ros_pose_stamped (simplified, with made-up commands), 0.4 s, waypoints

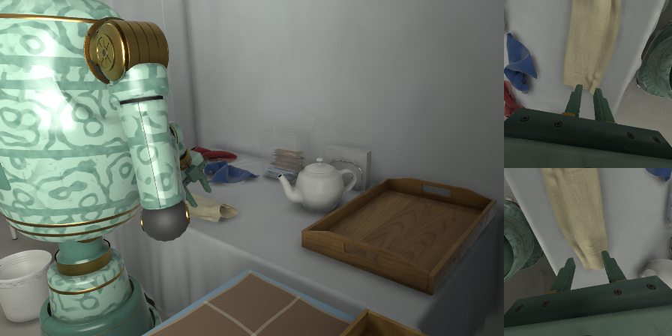R 323 -57 72, 44 1 -90, 90 -1 44, 50. L 312 98 65, 46 0 -89, -89 0 -46, 22. Base. Camera -334 -904 495, 68 66 -31, 68 -73 -5
right_pose: {position: {x: 0.3233, y: -0.0574, z: 0.0721}, orientation: {x: 0.693, y: 0.684, z: 0.164, w: 0.157}}
right_gripper: {position: 0.0496}
left_pose: {position: {x: 0.3117, y: 0.0979, z: 0.0650}, orientation: {x: -0.686, y: 0.688, z: -0.168, w: 0.169}}
left_gripper: {position: 0.0222}
base: {forward: 0.0000, left: 0.0000, turn_left: 0.000}

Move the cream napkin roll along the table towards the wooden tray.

right_pose: {position: {x: 0.3363, y: -0.0457, z: 0.0841}, orientation: {x: 0.703, y: 0.695, z: 0.109, w: 0.100}}
right_gripper: {position: 0.0576}
left_pose: {position: {x: 0.3255, y: 0.1196, z: 0.0855}, orientation: {x: -0.696, y: 0.698, z: -0.118, w: 0.118}}
left_gripper: {position: 0.0252}
base: {forward: 0.0002, left: -0.0001, turn_left: 0.001}
